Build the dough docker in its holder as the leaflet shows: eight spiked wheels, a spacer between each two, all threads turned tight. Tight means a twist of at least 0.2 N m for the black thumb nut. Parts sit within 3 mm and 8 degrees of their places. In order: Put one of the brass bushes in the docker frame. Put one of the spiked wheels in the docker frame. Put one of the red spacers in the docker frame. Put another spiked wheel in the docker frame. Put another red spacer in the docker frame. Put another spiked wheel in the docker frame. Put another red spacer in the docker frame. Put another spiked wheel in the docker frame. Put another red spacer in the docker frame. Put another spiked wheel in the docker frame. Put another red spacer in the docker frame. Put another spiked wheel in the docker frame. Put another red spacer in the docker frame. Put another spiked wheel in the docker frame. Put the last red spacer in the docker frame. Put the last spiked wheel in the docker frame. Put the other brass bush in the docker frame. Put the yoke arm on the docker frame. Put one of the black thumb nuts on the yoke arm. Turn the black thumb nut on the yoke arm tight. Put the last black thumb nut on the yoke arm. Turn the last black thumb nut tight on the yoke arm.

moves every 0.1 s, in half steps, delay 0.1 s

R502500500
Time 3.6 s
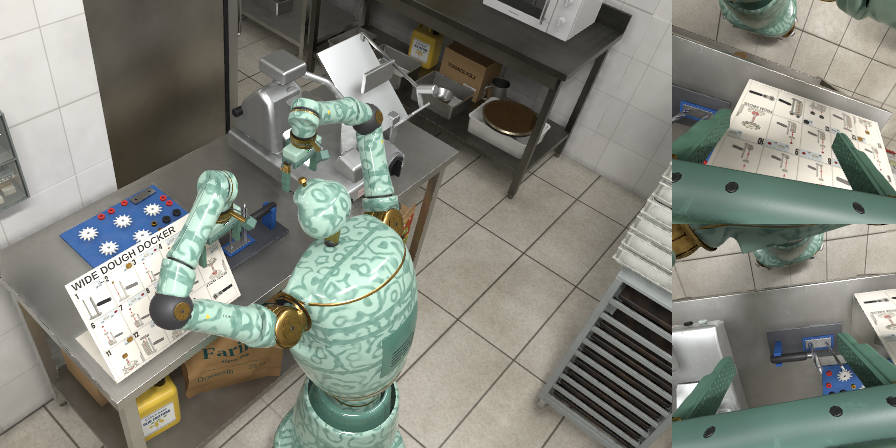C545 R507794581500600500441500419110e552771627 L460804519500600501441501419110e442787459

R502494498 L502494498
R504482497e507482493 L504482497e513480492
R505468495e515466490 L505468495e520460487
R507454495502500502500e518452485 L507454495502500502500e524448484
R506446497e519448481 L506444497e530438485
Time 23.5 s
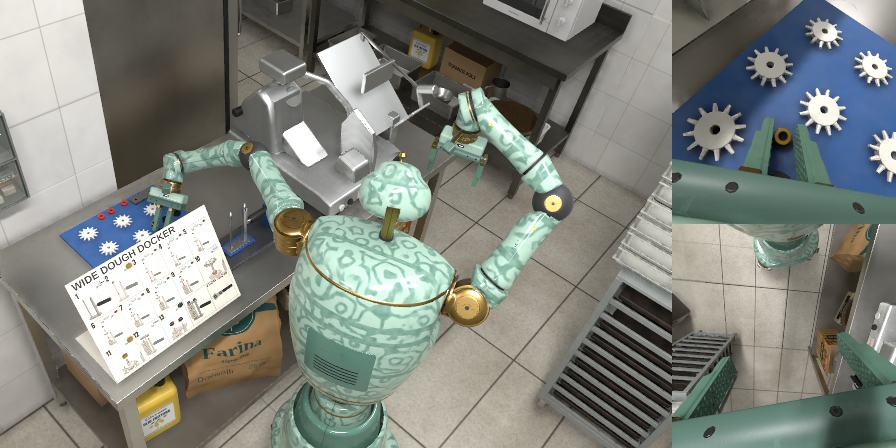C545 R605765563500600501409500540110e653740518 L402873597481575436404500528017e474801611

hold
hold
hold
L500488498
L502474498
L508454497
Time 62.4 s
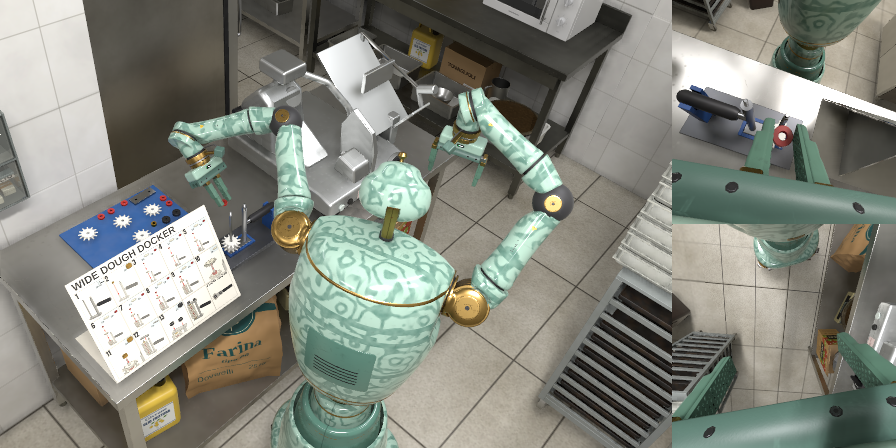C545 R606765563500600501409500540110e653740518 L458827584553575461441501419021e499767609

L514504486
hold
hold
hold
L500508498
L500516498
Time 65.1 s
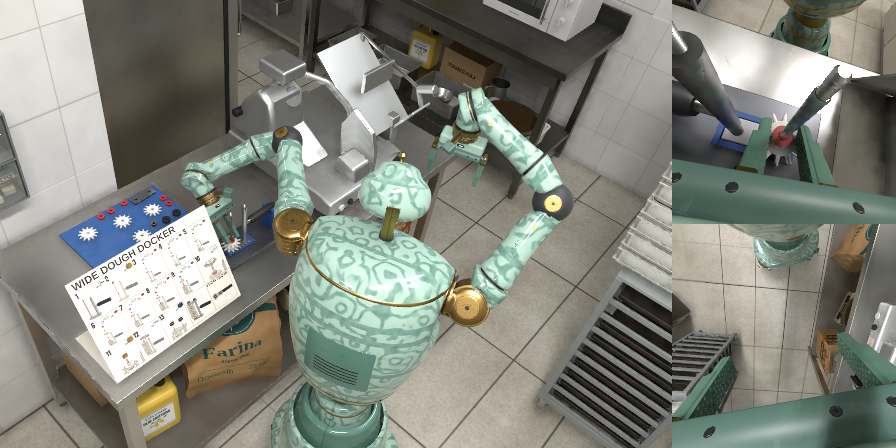C545 R606765563500600501409500540110e653740518 L460860581553574459439500421027e496789616

L468476519
L453472523500502500540
L438484515500506500500
L423498501500510500500
L412512491500514500500
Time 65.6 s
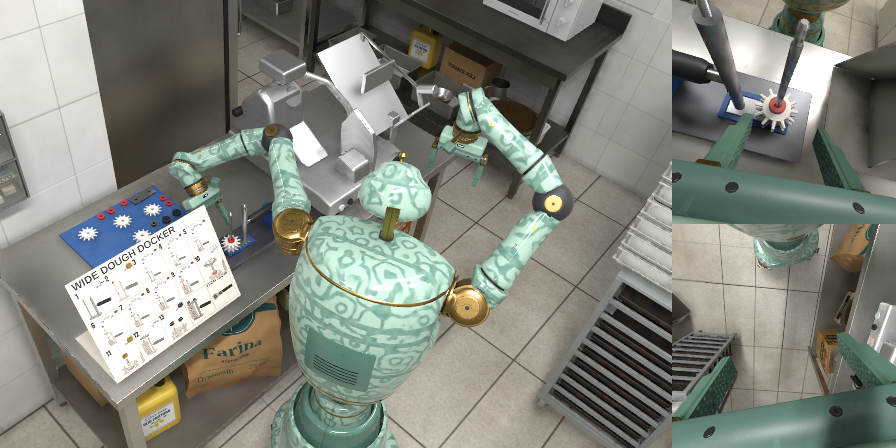C545 R606765563500600501409499540110e653740518 L447856585551574457436500423067e485788613

L403518486500516500500
L400522482500516500500e422530475
L400522482500516500500
L400522482500516500500
L401522484500518502500
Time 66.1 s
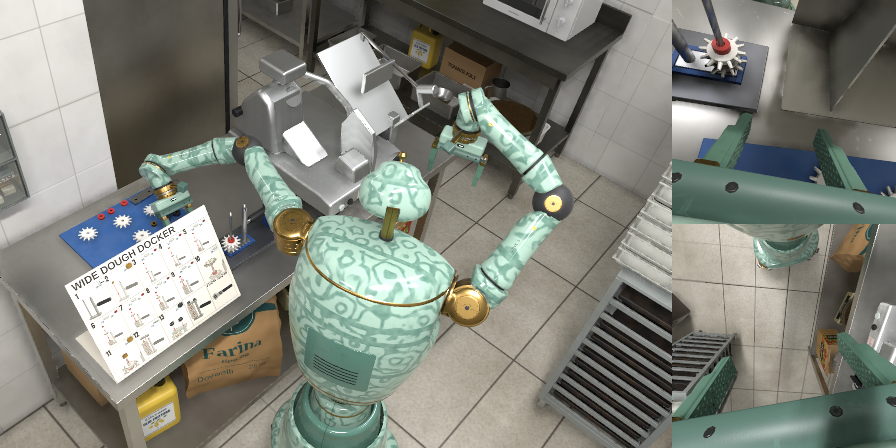C545 R605765563500600501409499540110e653740518 L421861581546574450426500433067e464796606

L409520485502516502500
L419518486502514502500
L442512488500510500500
L463508493500506500500
L481504497
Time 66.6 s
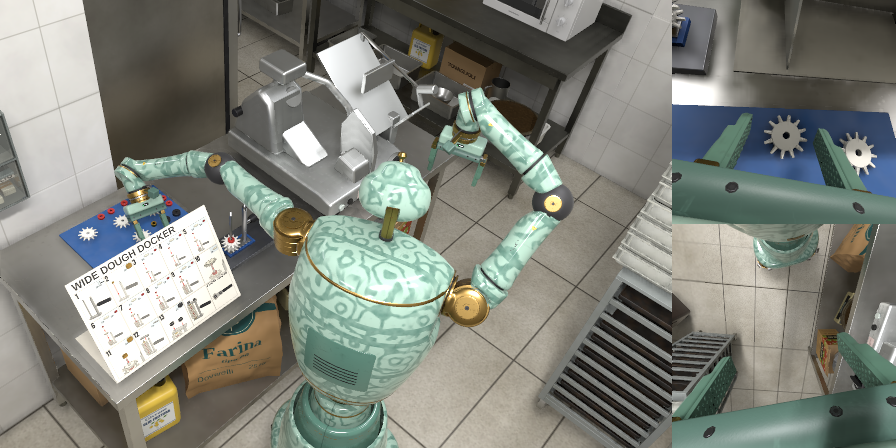C545 R605765563500600501409499540110e653740518 L404865578540574446419501441067e449803594

L494502499
hold
hold
L501506496
L505514491
L508526487500502502500
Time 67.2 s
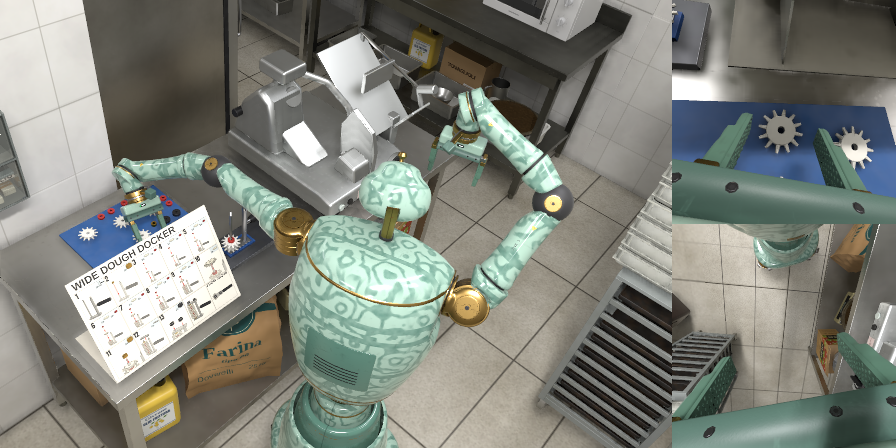C545 R605765563500600501409500540110e653740518 L403866577540574446419500441067e449804594

L510534486
L508532489
L503524493
L500514498
hold
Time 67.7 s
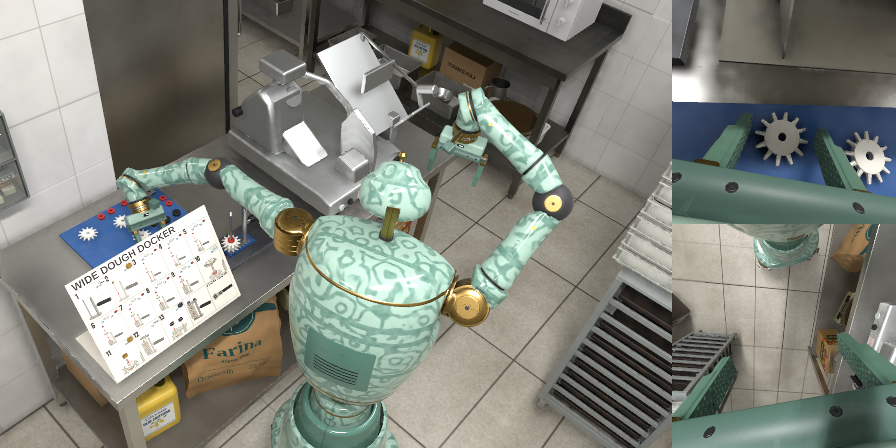C545 R605765563500600501409500540110e653740518 L405873575539574446419500442067e451807595

hold
L500500500500498500486
hold
hold
hold
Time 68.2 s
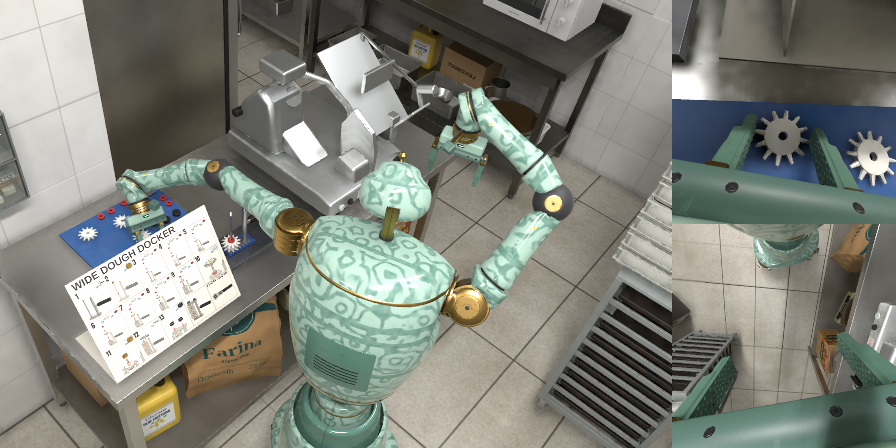C545 R605765563500600501409500540110e653740518 L405873575540574446419500441057e450807595

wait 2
L500488500
L502472500
L512448500e521464519
L526430500500498500500
L545420503500492500500
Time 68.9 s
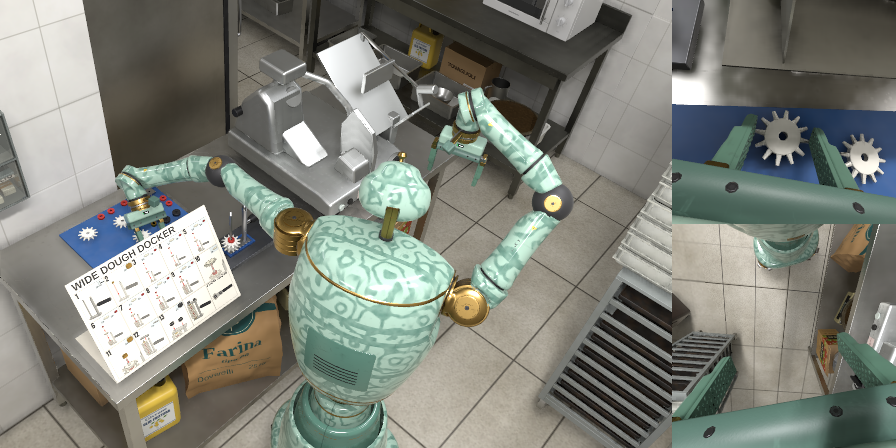C545 R605765563500600501409500540110e653740518 L406866575539575446419500441057e454801599

L561418505500488500500
L572418506500486498500
L576418505498486498500
L576418505498486498500
L576420505498486498500
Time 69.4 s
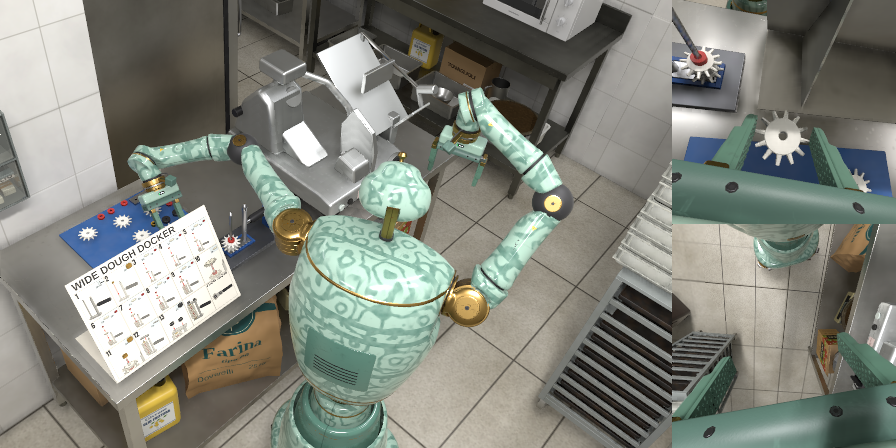C545 R605765563500600501409500540110e653740518 L423845577544575451426499433057e471787608

L576422505499484496500
L580428506499484496500
L588442505500486498500e571448504
L596460506500488498500e583456504
L596482508498490498500e581472504
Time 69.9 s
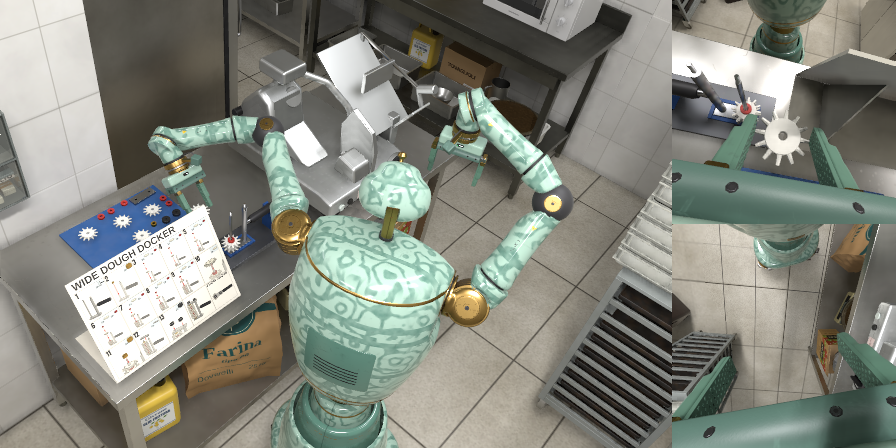C545 R605765563500600501409500540110e653740518 L443828579550575457435500424057e489774610

L586500508498494498500
L563508505500496498500
L539508502
L518506501500498498500
hold
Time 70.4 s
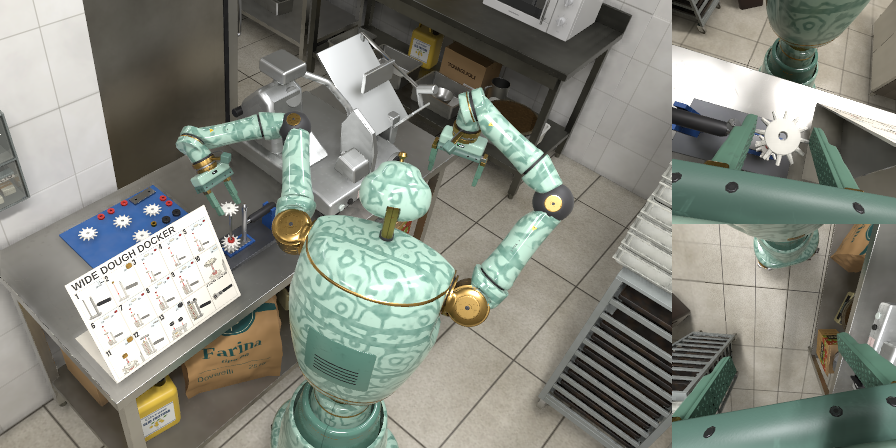C545 R605765563500600501409500540110e653740518 L460828581552575459438500421057e502772611

hold
hold
L500508498
L500516500
L500522500
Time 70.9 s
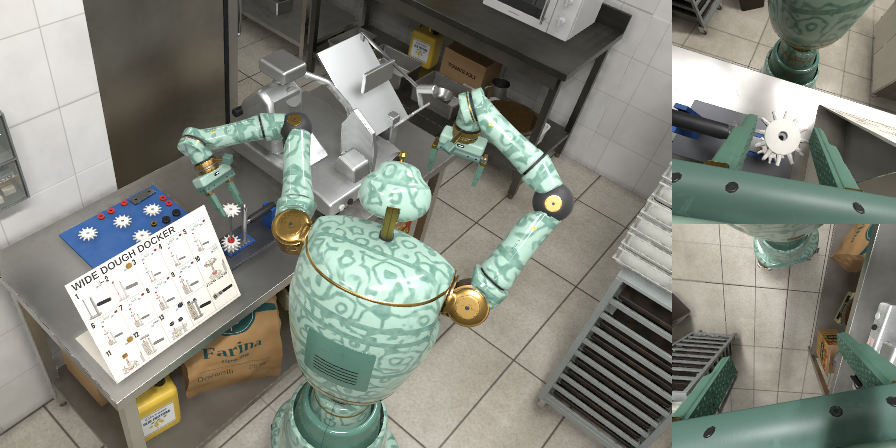C545 R605765563500600501409499540110e653740518 L461830581553574459439500421057e502773612

L500526500
L500532498
L500538498
L500556500
L500572500
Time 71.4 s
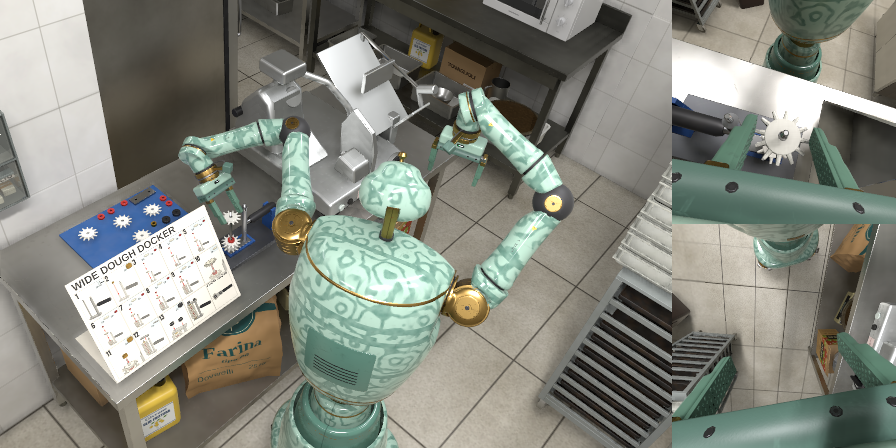C545 R606765563500600501409499540110e653740518 L461842581553574459439500421057e501780614

L500582498
L500580498
L500560500
L500540500
L500520500
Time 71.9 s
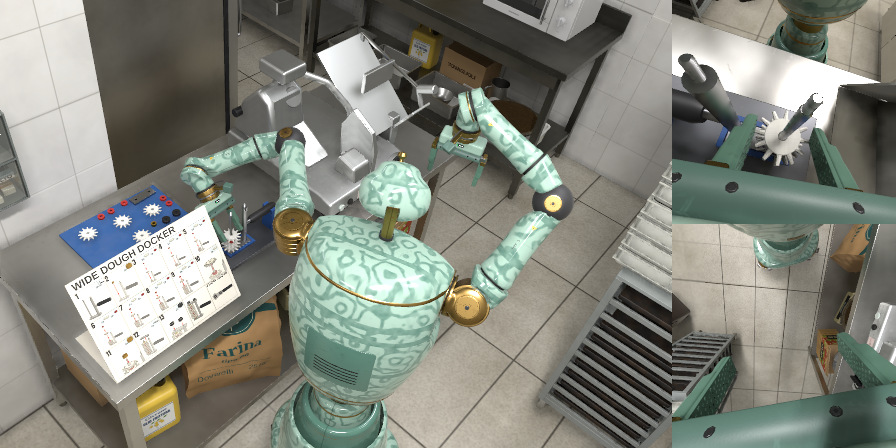C545 R605765563500600501409499540110e653740518 L461858581553574459439500421057e498791616

L500508500500500502510
L500500500500500500506
L500500498500500500500
hold
hold
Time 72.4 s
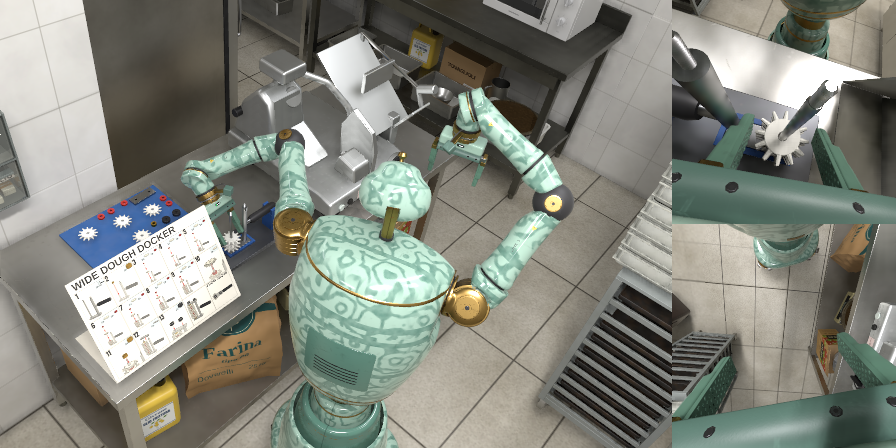C545 R605765563500600501409500540110e653740518 L461858581553574459439500421063e498792616

L500498500
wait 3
L493492505
L482484515
L464474528
L451470538500500500468
L451476540500496500500
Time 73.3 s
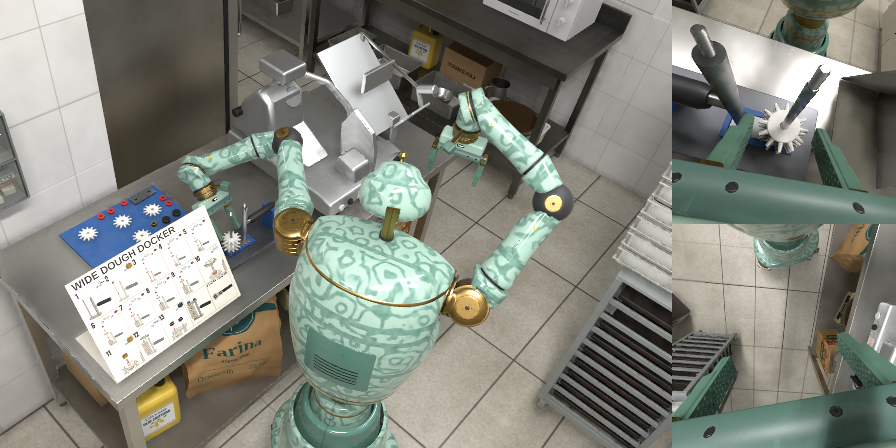C545 R606765563500600501409499540110e653740518 L456855585553575459439500421061e493788615

L459486534500488500500
L470496527500476500500
L479500519500468500500
L481504519500462500500
L477506522502462500500
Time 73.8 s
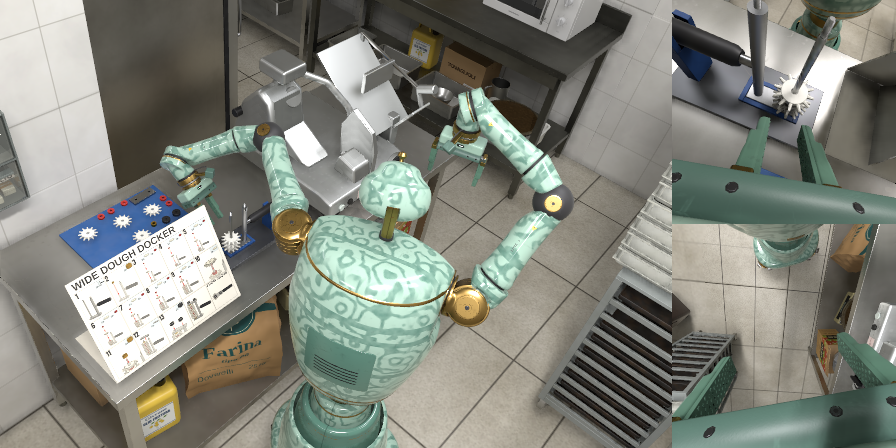C545 R605765563500600501409499540110e653740518 L446852593560574471457499410031e479783610

L473508524502462500500
L472508526500462500500
L472508526500462500500
L472506526500462502500
L472506526502462502500
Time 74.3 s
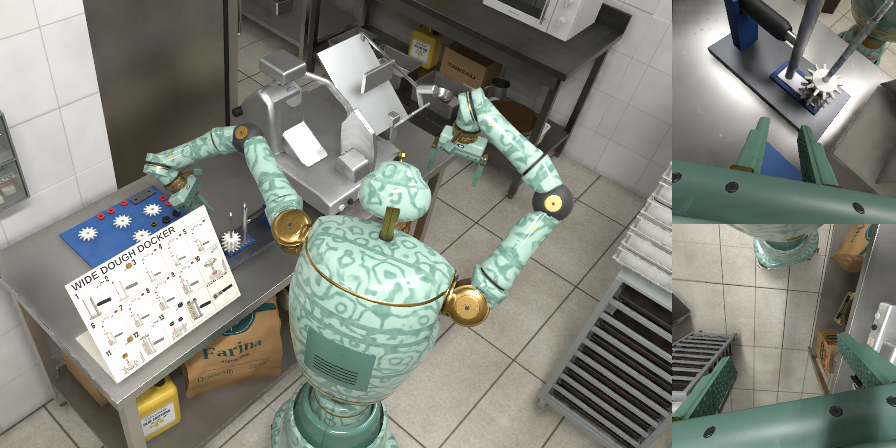C545 R605765563500600501409499540110e653740518 L439854600567574491487500401031e466780603

L472508526502462502500
L472508526500462500500
L470508529500462500500
L470508527500462500500
L470508527502462502500
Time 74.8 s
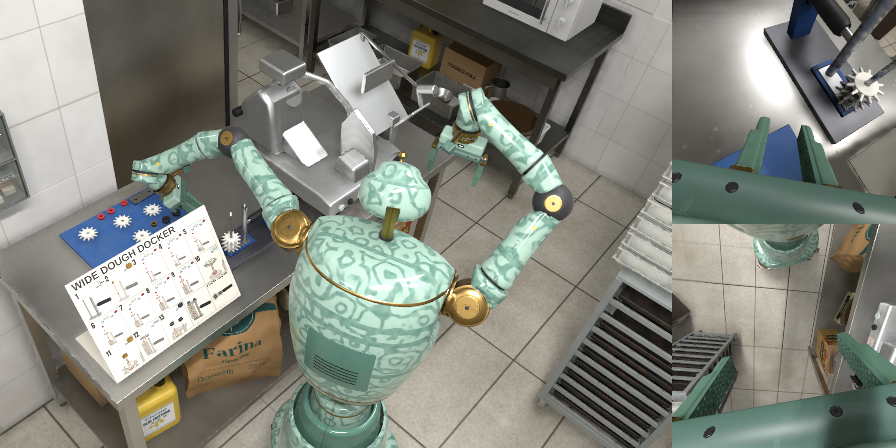C545 R605765563500600501409499540110e653740518 L431856607566574514521499402031e458780597

L472506526502462502500
L470506527500462502500
L470508527500462500500
L470508527500462500500
L470508527500462502500
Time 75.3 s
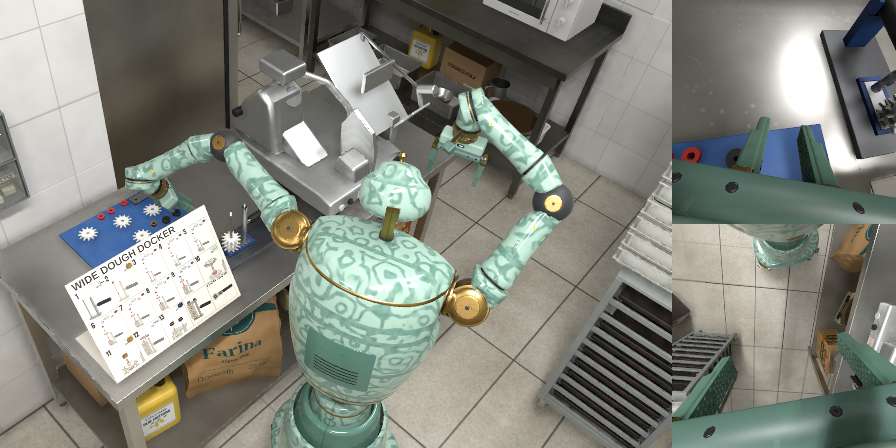C545 R605765563500600501409499540110e653740518 L423858614557574535553499415031e454781594

L470506527502462502500
L469506525502462502500
L469508525500462500500
L470508527500462500500
L470508527500462500500
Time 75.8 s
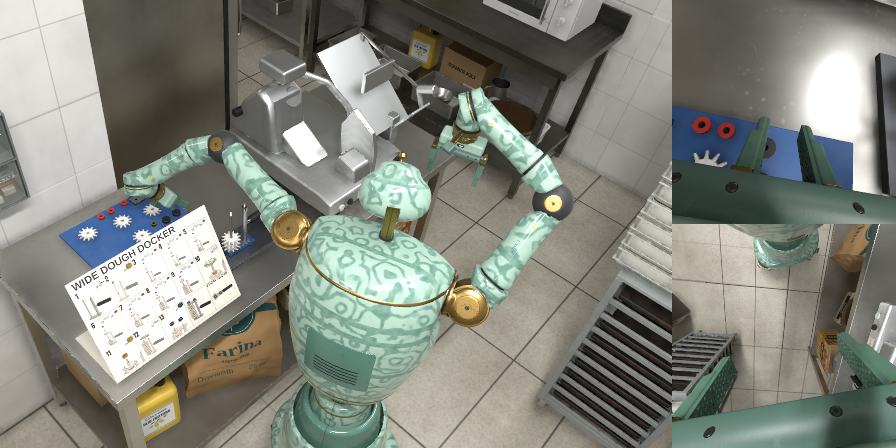C545 R605765563500600501409500540110e653740518 L415861621542574552578499438031e453781594

L469506525500462502500
L467506525500462502500
L467506525500462502500
L469508525500462500500
L470506527500462502500
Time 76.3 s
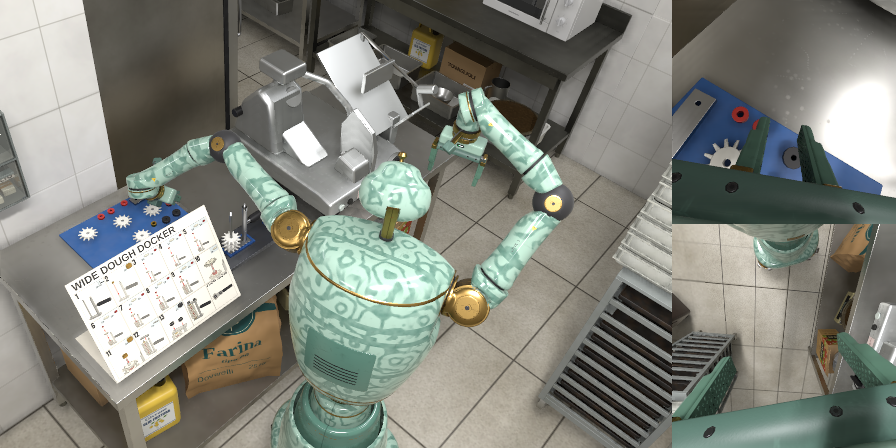C545 R605765563500600501409500540110e653740518 L407863627522574563595500468031e455782596

L469506525500462502500
L469506525500464502500
L471506520500466500500
L476504518500472500500
L484502513500478502500
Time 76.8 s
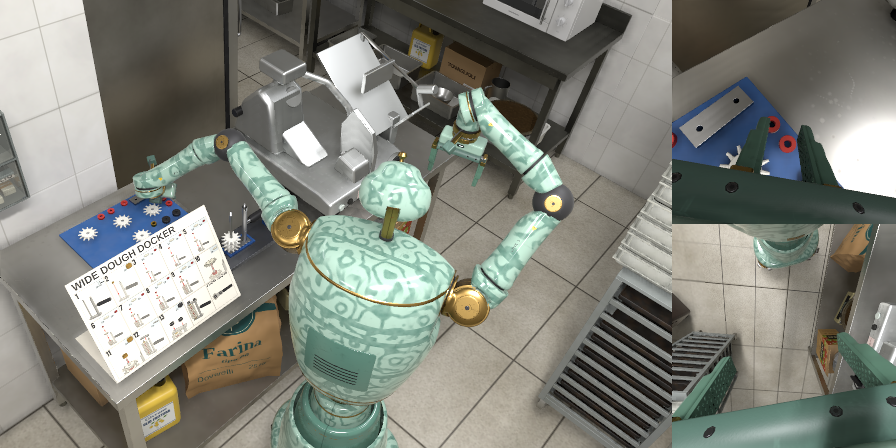C545 R605765563500600501409500540110e653740518 L399865634501575567600499499031e458782598

L491500507500488502500
hold
hold
hold
L500506502
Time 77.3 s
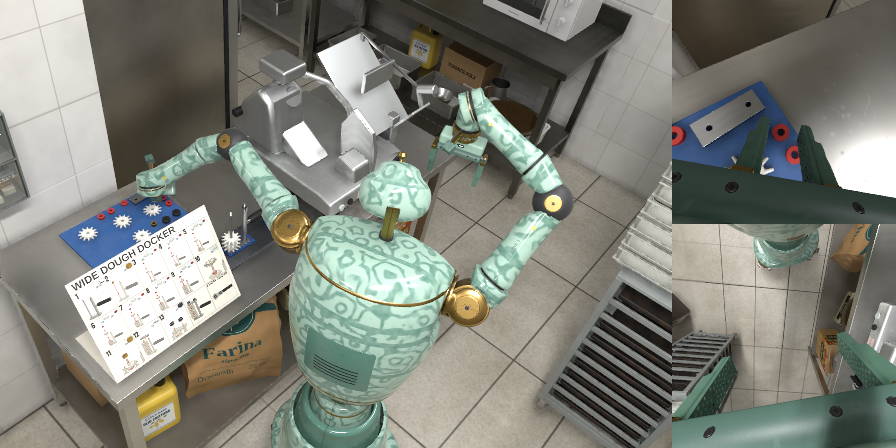C545 R605765563500600501409500540110e653740518 L397865635496575567600500507031e459783599

L501514508
L500526512
L500532514
L499530510
L500522502
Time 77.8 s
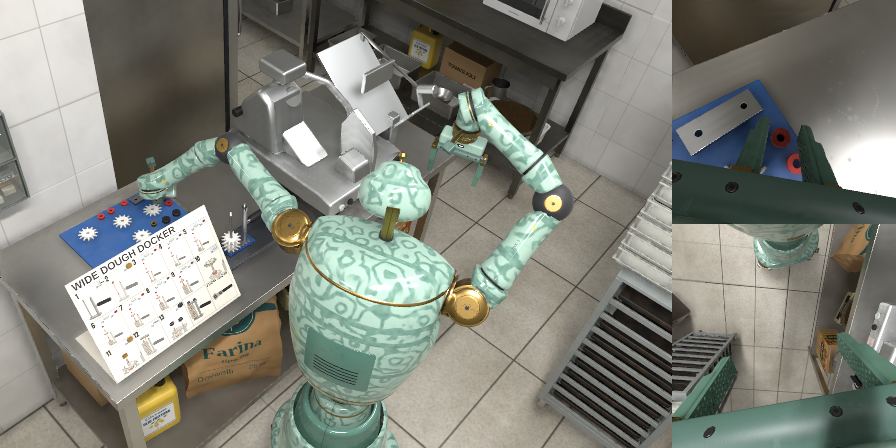C545 R605765563500600501409500540110e653740518 L397871638496575567600500507031e458787599

L500512500
hold
hold
L500500498
L500500498502500500486
hold
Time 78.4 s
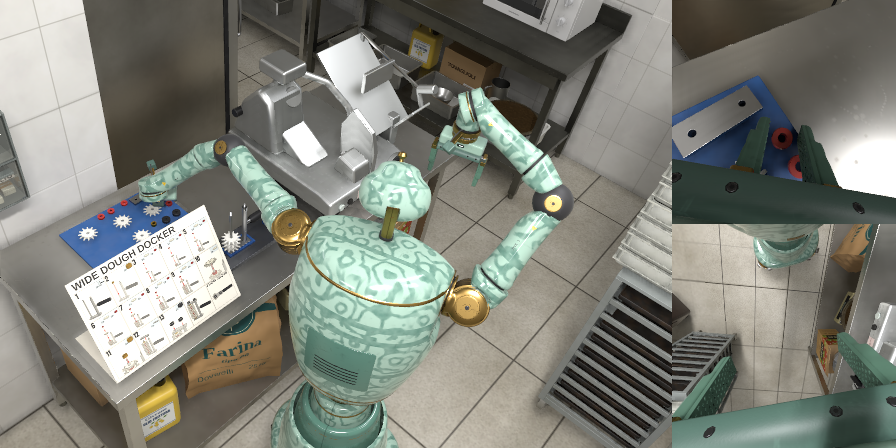C545 R605765563500600501409500540110e653740518 L397873638496574567600500507029e457788599

hold
hold
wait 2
L500486500
L502472498
L511450492
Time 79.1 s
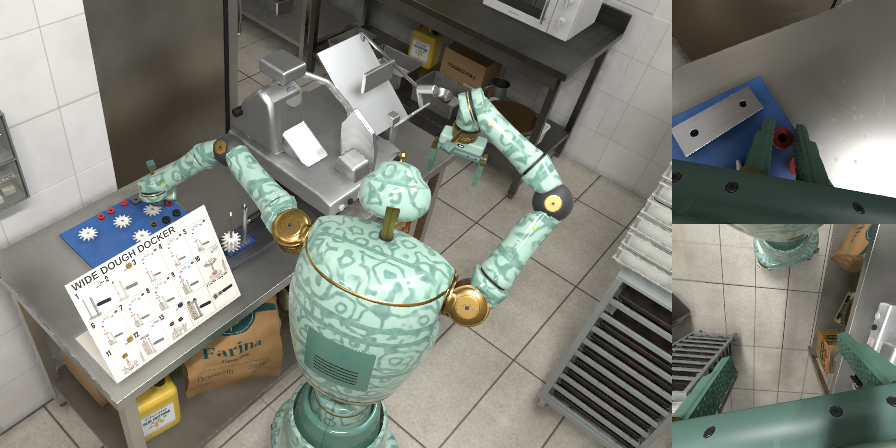C545 R605765563500600501409500540110e653740518 L397871638496574567600500507021e458786599

L516440486500502500500
L518452485500516500500
L516470487500530500500
L518478483500538498500
L523476480500540498500
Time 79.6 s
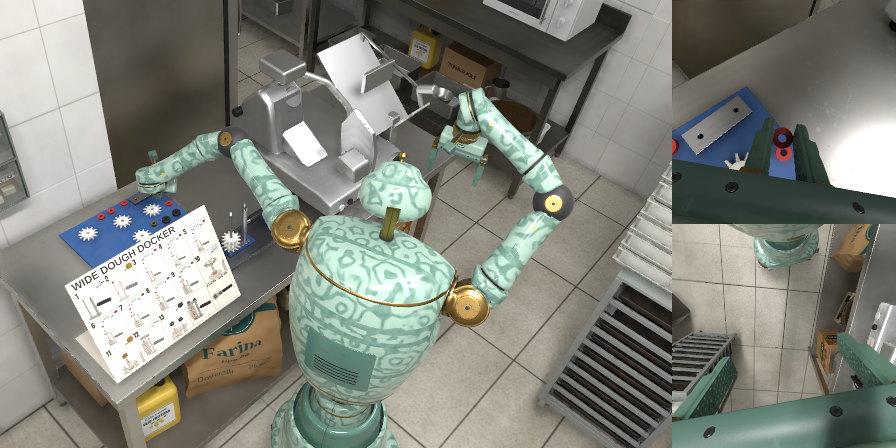C545 R605765563500600501409500540110e653740518 L402859634510574566599500486021e459780598

L529472476500540500500
L530470473500538500500
L530470473500538498500
L528470474500540498500
L528470472500540498500
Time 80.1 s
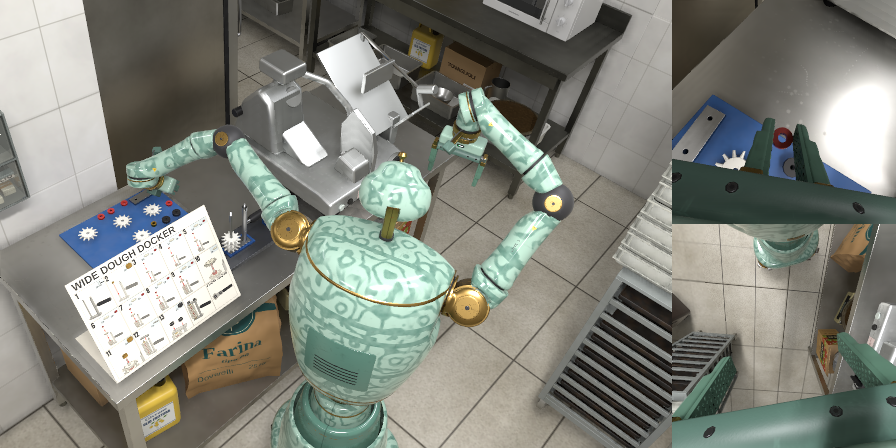C545 R605765563500600501409500540110e653740518 L409853628530574560590500456021e456777594

L530468473500538500500
L532468473500538498500
L530470473500540498500
L530470471500540498500
L530470471500538500500
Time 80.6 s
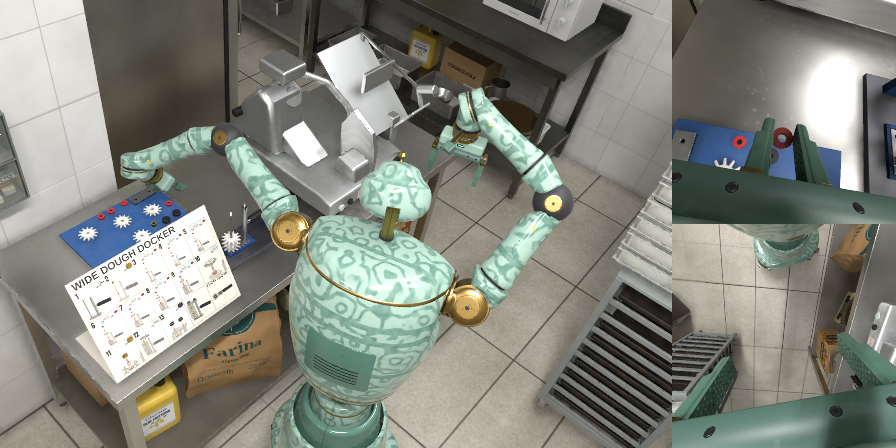C545 R605765563500600501409500540110e653740518 L418844620550574544566500425021e456773592

L530468471500538500500
L530468471500540498500
L528470472500540498500
L528470472500538498500
L528470472500538500500
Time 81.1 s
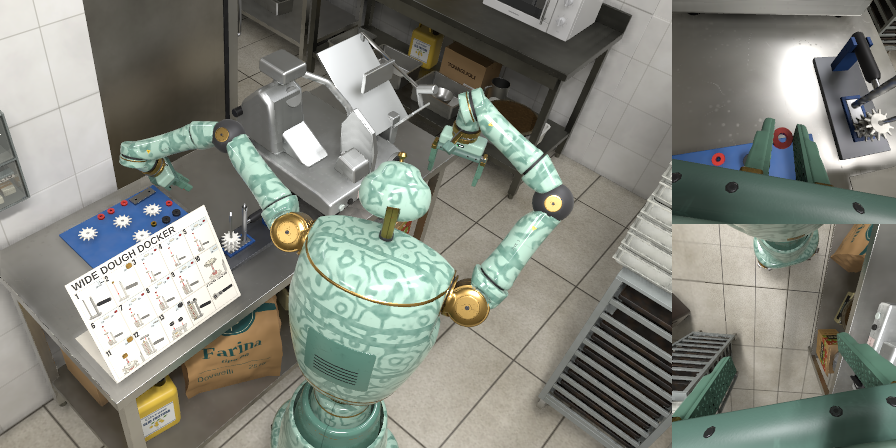C545 R605765563500600501409500540110e653740518 L425837614561574527540500408021e458769592

L530468473500540500500
L530468471500540498500
L528470472500538498500
L526474472500538500500
L524476474498540500500
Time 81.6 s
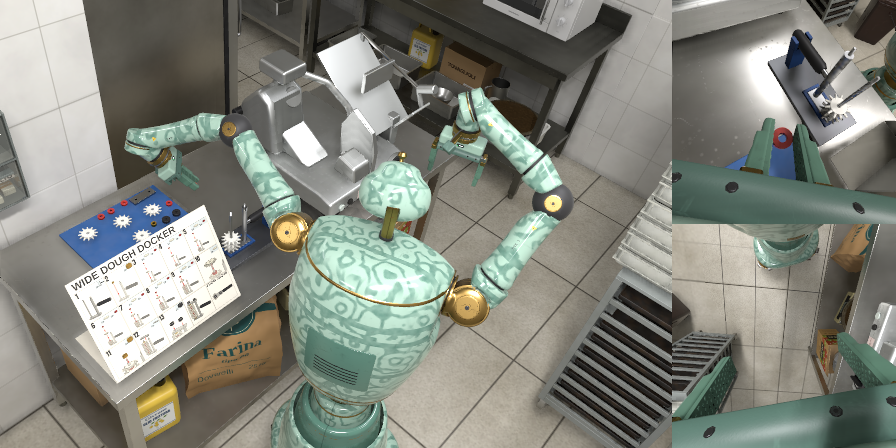C545 R605765563500600501409500540110e653740518 L433829606567575502503501400021e463765593

L523480478498540500500
L519484479500538498500
L521484477500538498500
L526484472500540500500
L541486460498538500500e563498531
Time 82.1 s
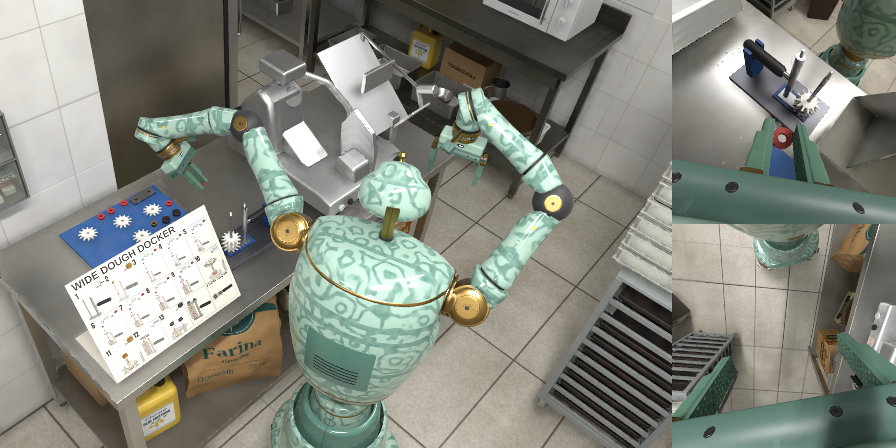C545 R605765563500600501409500540110e653740518 L439825600563575479467500405021e472764598

L553488450500536500500
L557496445500536500500
L551504448498536500500
L538508458498530498500
L526508472498522498500
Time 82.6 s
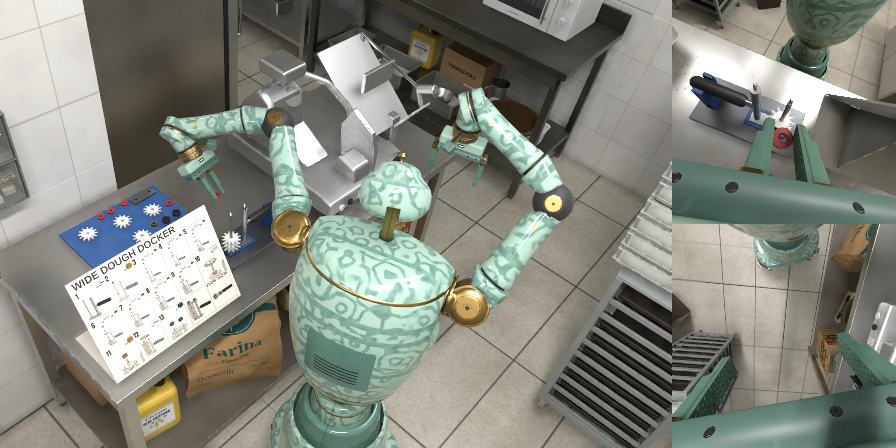C545 R606765563500600501409500540110e653740518 L452825589555574462443500418021e492769609

L512506484500512500500
L503502493
hold
hold
Le497484492
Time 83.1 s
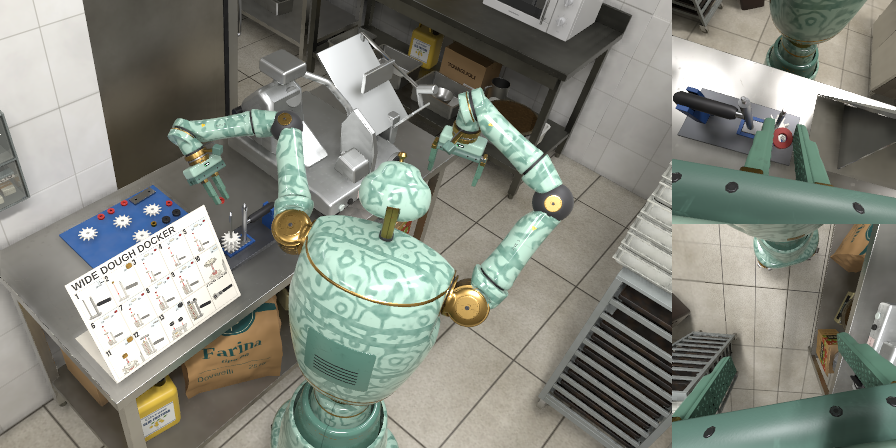C545 R605765563500600501409500540110e653740518 L453826587553574459439500421021e495772610

Le491460479
Le483440466
Le478438461
L500500498500500500500e475440457
Le471442452
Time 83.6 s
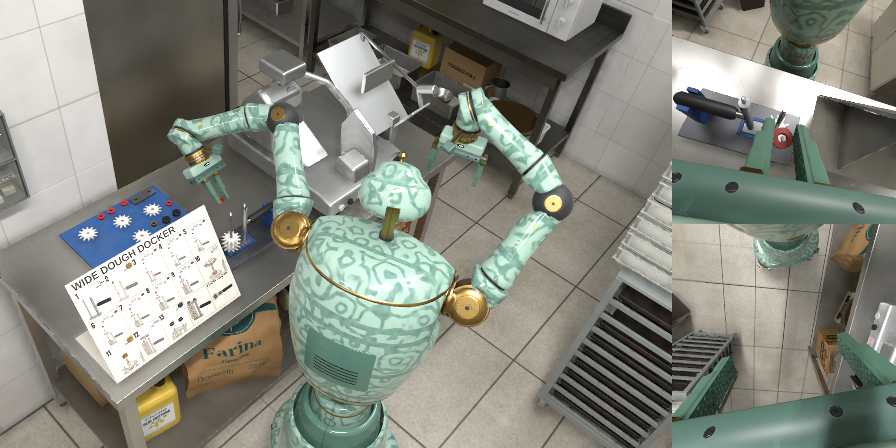C545 R605765563500600501409500540110e653740518 L453826587553574459439500421021e491758602

Le466446448
Le469458456
hold
hold
hold
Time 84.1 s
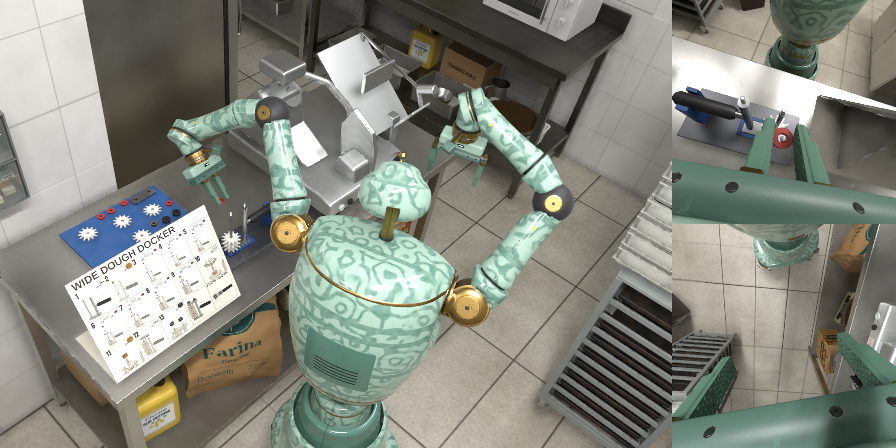C545 R605765563500600501409500540110e654740518 L453826587553574459439500421021e486750594

hold
L502498498
L509500493
L518500485e523502507
L531500475e539506515
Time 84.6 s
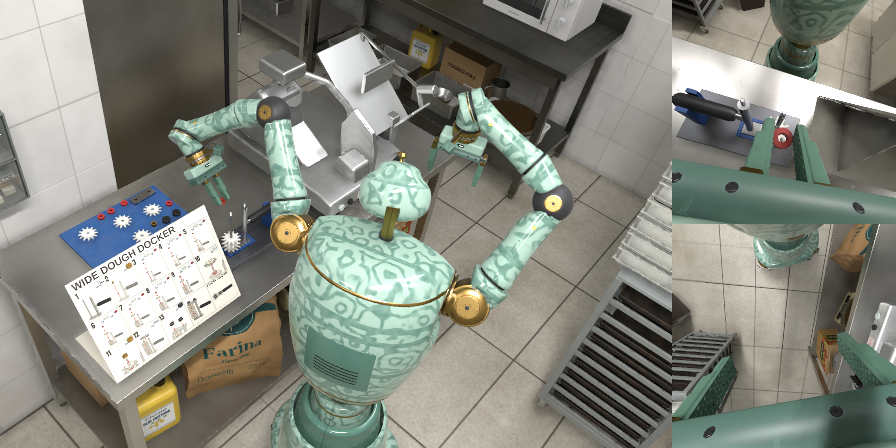C545 R605765563500600501409500540110e653740518 L455826585553574459439500421021e488750594

L538502470
L529508478
L514514488
L503518495
L500518498
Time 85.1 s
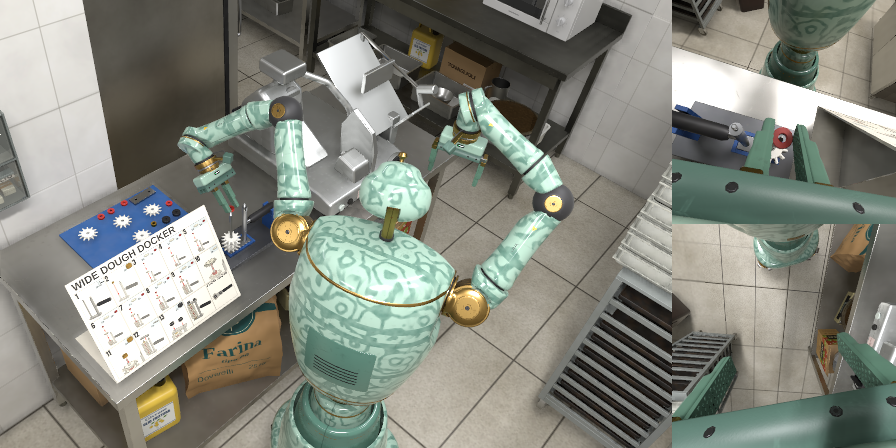C545 R605765563500600501409500540110e653740518 L461829581553574459439500421021e494751597

L500516500
L500516500
L500516500
L500518498
L500522498
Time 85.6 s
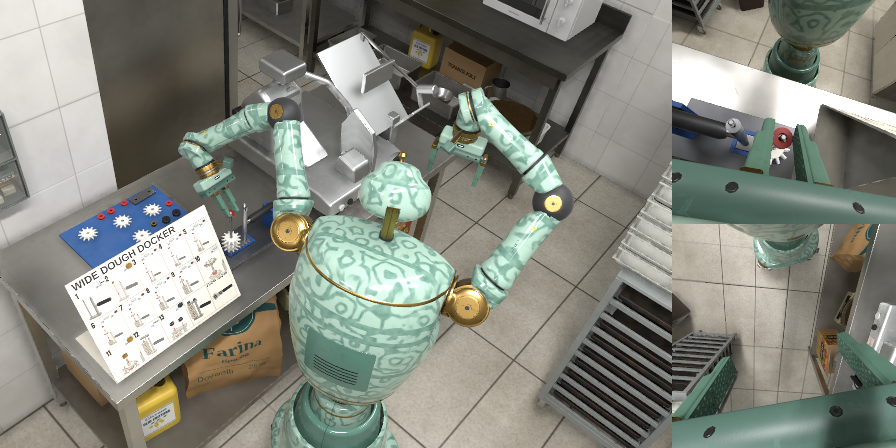C545 R605765563500600501409500540110e653740518 L461834581553574459439500421021e493754599

L500530498
L500548500
L500564500e479532519
L500574500e475538520
L500574498e477540520
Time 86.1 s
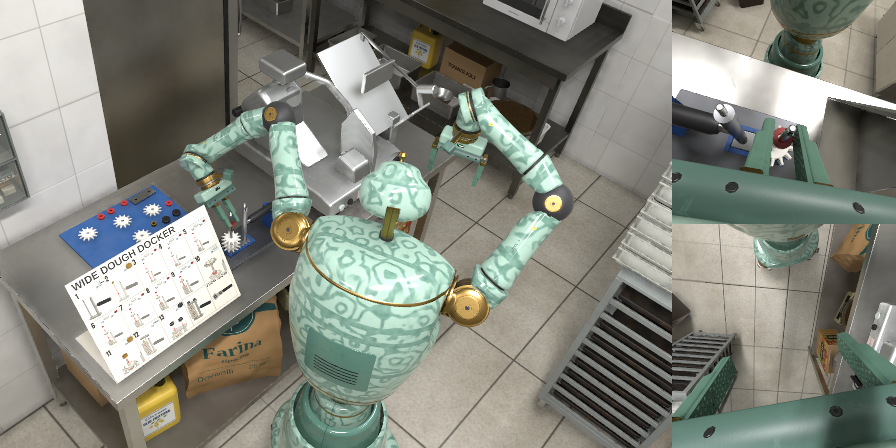C545 R605765563500600501409499540110e653740518 L461847581553574459439500421021e488761603

L500556498e482532515
L500536500
L500518500
L500508498500500500510
L500502500500500500506
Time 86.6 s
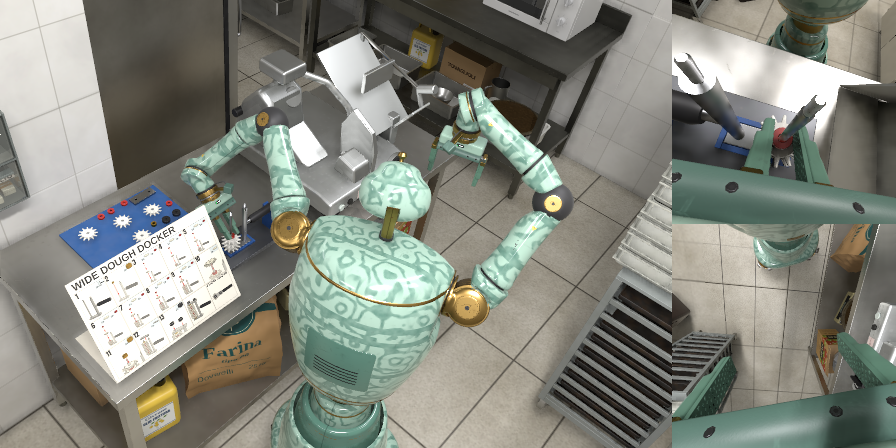C545 R605765563500600501409500540110e653740518 L461856581553574459439500421030e485766606

hold
L500498500
hold
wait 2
L493492505
L484484513
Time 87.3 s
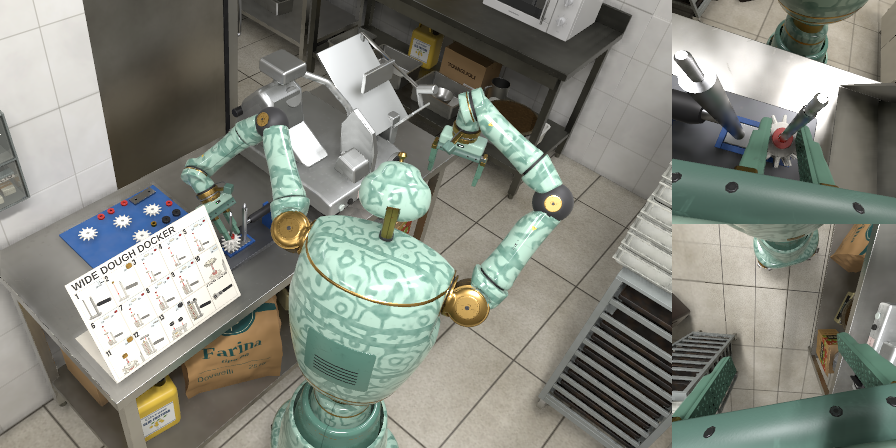C545 R606765563500600501409500540110e653740518 L460855582553574459439500421027e485766605

L467476521
L453472527500502500540
L455480523500510500500
L459494512500520500500
L456504506500528500500e489518506
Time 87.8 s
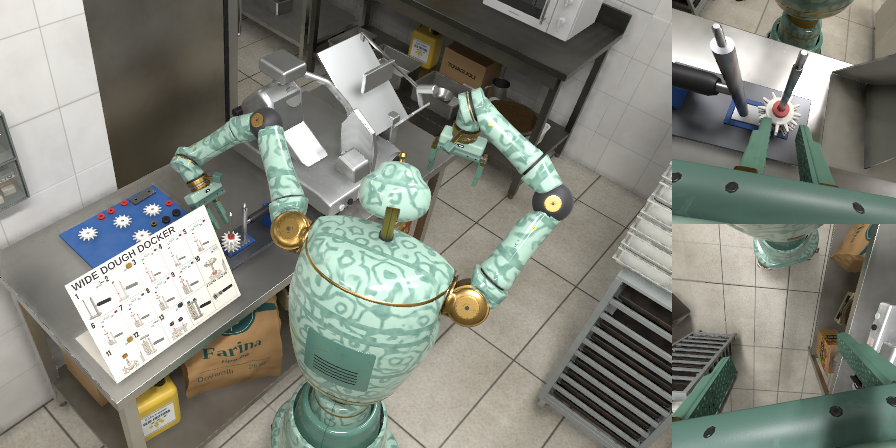C545 R605765563500600501409499540110e653740518 L449851587549574454431500427035e481767605

L448510506500532500500e483524507
L442514505500536500500e485528508
L440514505500538500500e485530508
L440514507500538500500e487530508
L440514507500538500500e489530508
